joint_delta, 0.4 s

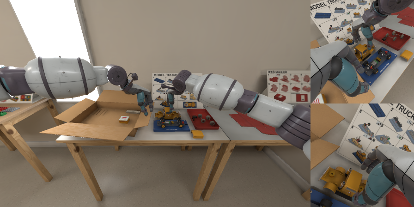R joints 119 34 -79 85 58 -71 54, 936 -106 89, -1 6 -100, 100 0 -1, 73, tips 22 12 154, 30 105 155, 6 105 154. L joints 140 43 -102 100 102 -49 36, 781 37 150, -25 -30 -92, -89 45 10, 16, tips 21 -32 154, 23 -83 155, 8 -54 93. Torso joints 291. Base. Head 0 28. Camera 266 0 468, 88 0 -47, 0 -100 0

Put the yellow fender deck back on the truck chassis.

R490493498496489507507500t500500500i500499500m500500500 L500500500500500500499501t500500500i500500500m500500500 B500500500
